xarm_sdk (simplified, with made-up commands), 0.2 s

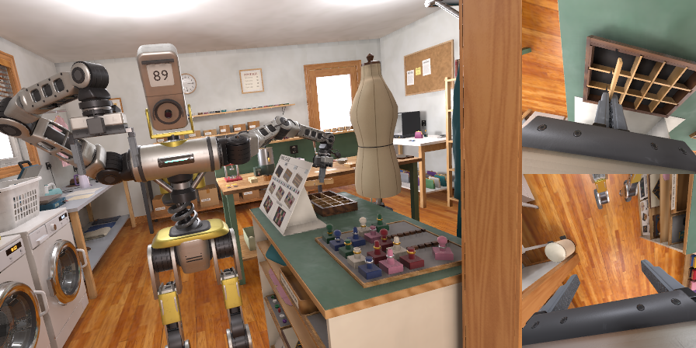R 378 -142 385, 0 0 -100, 0 100 0, 110. L -227 658 118, 0 -24 -97, 100 0 0, 3. Base. Camera 1170 57 447, -96 21 -17, 23 97 -12
right.set_servo_cartesian([377.9, -142.0, 385.3, 180.0, 0.0, -180.0])
right.set_gripper_position(850)
left.set_servo_cartesian([-226.7, 657.9, 117.5, 179.9, 13.9, 89.8])
left.set_gripper_position(24)
base.move(0.0, 0.0, 0.0)

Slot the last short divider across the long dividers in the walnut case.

right.set_servo_cartesian([377.6, -141.7, 385.4, 180.0, 0.0, -180.0])
left.set_servo_cartesian([-229.7, 658.1, 96.5, 179.9, 13.9, 89.8])
left.set_gripper_position(1)
base.move(-0.2, 0.0, 0.0)
